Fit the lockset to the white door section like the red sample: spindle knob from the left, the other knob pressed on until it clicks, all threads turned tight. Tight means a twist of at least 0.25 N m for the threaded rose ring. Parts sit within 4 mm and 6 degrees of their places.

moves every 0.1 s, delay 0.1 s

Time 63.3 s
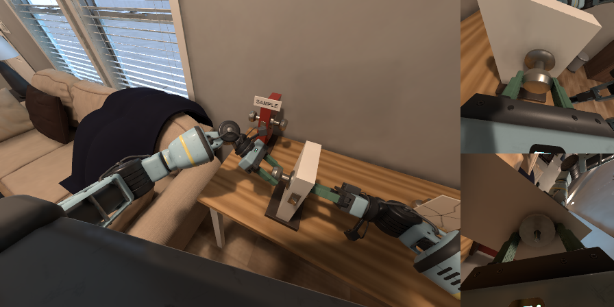C545 R558602317411500546463440429077e633586221 L540605325576548457453495412054e432587310

R500500500549499474500
R500500500550500473500
R500500500550500473500
R500500500550499474500
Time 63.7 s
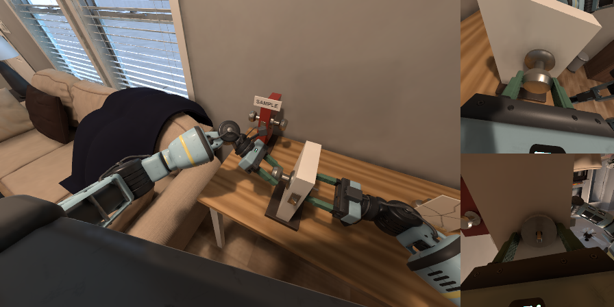C545 R558602317411500546455519413077e630592218 L540605325576548457453495412054e432587310

R500500500550499474500
R500500500550500474500
R500500500549500474500
R500500500549500473500e484519496
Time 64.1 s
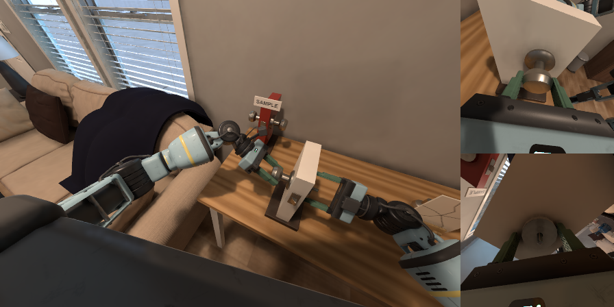C545 R558602317411500545477586454077e625599217 L540605325576548457453495412054e432587310

R500500499550500473500
R500500499550499474500
R500500500550499474500
R500501500549500473500
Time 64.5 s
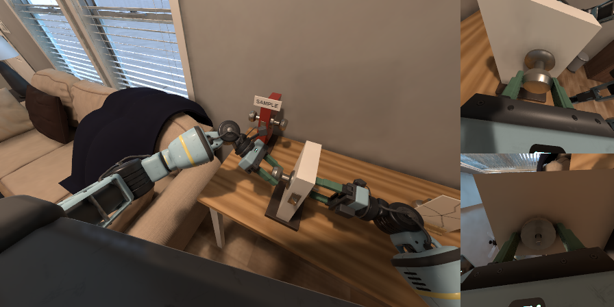C545 R558601317411500546513596526077e618607215 L540605325576548457453495412054e432587310

R500500500549500473500
R500499500550499474500
R500500500549499474500
R500500500550500474500
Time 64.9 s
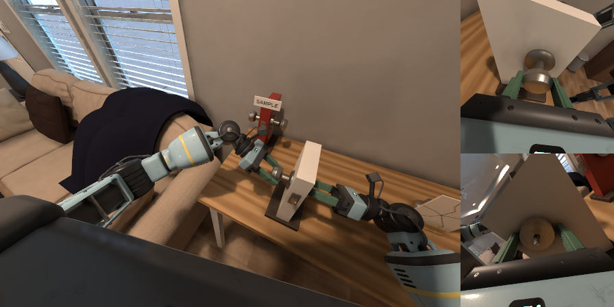C545 R558602317411500546539552576077e611613215 L540605325576548457453495412054e432587310

R500500500549499474500
R500500500549499473500
R501500500550500473500
R500501499550500474500
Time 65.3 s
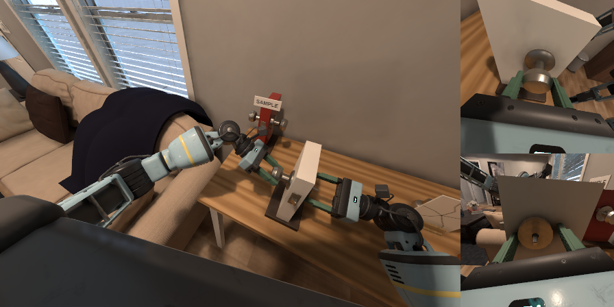C545 R558601317411500546542462582077e604617216 L540605325576548457453495412054e432587310

R500500500540499479500
R500499500523499487500
R500500500510500494500
hold
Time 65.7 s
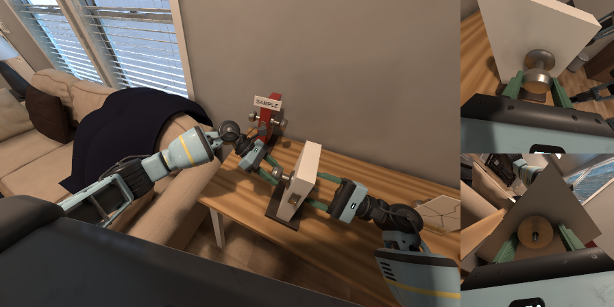C545 R558602317411500545523414546077e600619217 L540605325576548457453495412054e432587310

R501500500501500500500
R501499500500500500460
R500500500500500500460
R500500500500500500460
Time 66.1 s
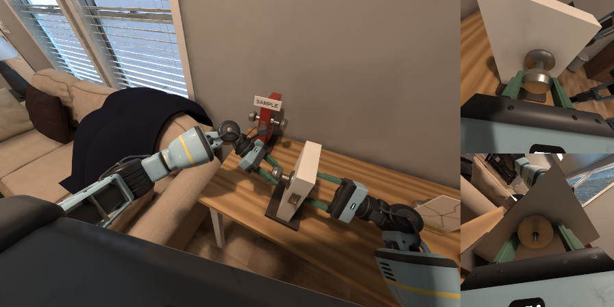C545 R558602317411500546522412543069e599620217 L540605325576548457453495412054e432587310

R501498501500500500490
R501498501497500502490
R501499501480501512490
R501499501461501522500
